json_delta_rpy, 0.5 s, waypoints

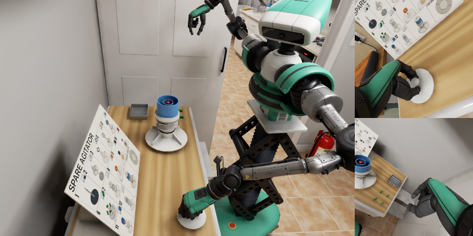R 364 -291 464, 0 0 -100, 100 0 0, 7, tips 15 31 124, 15 62 125, 6 44 75, -10 40 66, -21 39 59. L 438 452 35, 0 2 -100, -100 -1 0, 18, tips 15 -29 124, 23 -62 126, 6 -61 125, -10 -43 56, -22 -42 51. Base. Camera 570 923 751, -10 -83 -56, -99 8 6

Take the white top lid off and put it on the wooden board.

{"right": {"position": {"x": -0.5, "y": 0.3, "z": 0.2}, "thumb": {"thumb_x": 0.0, "thumb_y": -0.1, "thumb_z": 0.0}, "index": {"index_x": 0.1, "index_y": -0.2, "index_z": 0.0}, "middle": {"middle_x": -0.2, "middle_y": -0.7, "middle_z": -0.1}, "ring": {"ring_x": -0.2, "ring_y": -0.1, "ring_z": -0.2}, "little": {"little_x": -0.3, "little_y": 0.0, "little_z": 0.4}}, "left": {"position": {"x": -1.0, "y": -0.4, "z": -1.0}, "rotation": {"roll": 0.1, "pitch": -0.1, "yaw": 0.1}, "grip": 0.03, "thumb": {"thumb_x": 0.0, "thumb_y": -3.8, "thumb_z": -0.9}, "index": {"index_x": 0.0, "index_y": 2.2, "index_z": -1.1}, "middle": {"middle_x": 0.0, "middle_y": 1.8, "middle_z": -0.8}, "ring": {"ring_x": -0.1, "ring_y": -0.3, "ring_z": -0.2}, "little": {"little_x": 1.1, "little_y": 1.8, "little_z": 1.6}}, "base": {"forward": 0.4, "left": 0.8, "turn_left": 0.0}}
